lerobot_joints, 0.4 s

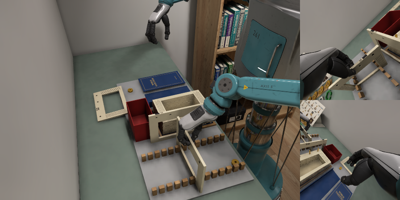R joints 82 60 -67 117 75 -69 43, 475 -202 306, -6 18 -98, 96 29 0, 45, tips 15 17 124, 24 77 125, 7 77 125. L joints 93 51 -108 108 47 -57 74, 520 236 155, -1 1 -100, -100 1 1, 3, tips 15 -39 125, 23 -57 125, 6 -57 126. Torso joints 399. Base. Camera 756 698 748, -18 -75 -64, -96 28 -5
{"right_j1.pos": 82.2, "right_j2.pos": 60.1, "right_j3.pos": -66.8, "right_j4.pos": 116.9, "right_j5.pos": 75.0, "right_j6.pos": -69.5, "right_j7.pos": 43.5, "right_grip.pos": 47, "right_thumb_x.pos": 14.9, "right_thumb_y.pos": 16.5, "right_thumb_z.pos": 124.3, "right_index_x.pos": 23.5, "right_index_y.pos": 76.6, "right_index_z.pos": 125.0, "right_middle_x.pos": 6.7, "right_middle_y.pos": 77.3, "right_middle_z.pos": 125.1, "left_j1.pos": 93.2, "left_j2.pos": 51.4, "left_j3.pos": -108.4, "left_j4.pos": 108.2, "left_j5.pos": 46.6, "left_j6.pos": -56.9, "left_j7.pos": 73.8, "left_grip.pos": 3, "left_thumb_x.pos": 15.2, "left_thumb_y.pos": -39.0, "left_thumb_z.pos": 124.8, "left_index_x.pos": 23.4, "left_index_y.pos": -56.7, "left_index_z.pos": 125.1, "left_middle_x.pos": 6.2, "left_middle_y.pos": -56.7, "left_middle_z.pos": 125.7, "t1.pos": 399.2, "forward.pos": 0.0, "left.pos": 0.0, "turn_left.pos": 0.0}

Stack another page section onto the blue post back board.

{"right_j1.pos": 78.7, "right_j2.pos": 58.5, "right_j3.pos": -67.5, "right_j4.pos": 120.6, "right_j5.pos": 70.1, "right_j6.pos": -62.2, "right_j7.pos": 63.9, "right_grip.pos": 47, "right_thumb_x.pos": 15.0, "right_thumb_y.pos": 16.6, "right_thumb_z.pos": 124.3, "right_index_x.pos": 23.5, "right_index_y.pos": 77.5, "right_index_z.pos": 125.0, "right_middle_x.pos": 6.6, "right_middle_y.pos": 77.3, "right_middle_z.pos": 125.1, "left_j1.pos": 98.3, "left_j2.pos": 52.3, "left_j3.pos": -108.4, "left_j4.pos": 110.1, "left_j5.pos": 51.6, "left_j6.pos": -59.1, "left_j7.pos": 71.7, "left_grip.pos": 0, "left_thumb_x.pos": 17.3, "left_thumb_y.pos": -59.1, "left_thumb_z.pos": 117.0, "left_index_x.pos": 21.9, "left_index_y.pos": -48.1, "left_index_z.pos": 121.6, "left_middle_x.pos": 5.7, "left_middle_y.pos": -46.7, "left_middle_z.pos": 121.6, "t1.pos": 399.1, "forward.pos": 0.0, "left.pos": 0.0, "turn_left.pos": 0.0}
